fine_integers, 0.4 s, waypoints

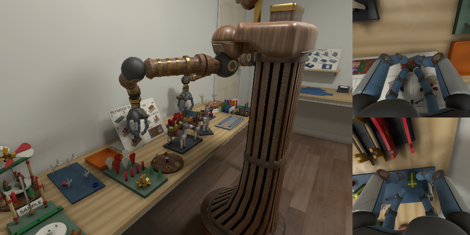R 727 -314 67, 0 0 -100, 63 -78 0, 44, tips 0 -31 179, 32 0 179, 0 32 179, -32 0 179. L 628 373 112, -1 0 -100, -65 76 0, 34, tips 0 27 178, 27 0 179, 0 -26 178, -26 0 179. Base. Camera -379 1232 711, 58 -73 -35, -79 -61 -2
72658,-31405,6674,29606,10452,55,4366,0,-3137,17889,3170,-5,17901,-1,3189,17904,-3195,41,17900,62794,37333,11199,10769,-29422,-23,3365,0,2685,17830,2679,19,17872,-12,-2639,17836,-2616,25,17862,0,0,0

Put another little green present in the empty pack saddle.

72763,-31425,6529,29486,10776,28,4348,0,-3149,17889,3187,-5,17898,-2,3206,17901,-3212,41,17897,62779,37336,11208,10769,-29421,-26,3405,0,2696,17831,2708,19,17838,-12,-2676,17852,-2648,25,17875,-1,8,-3
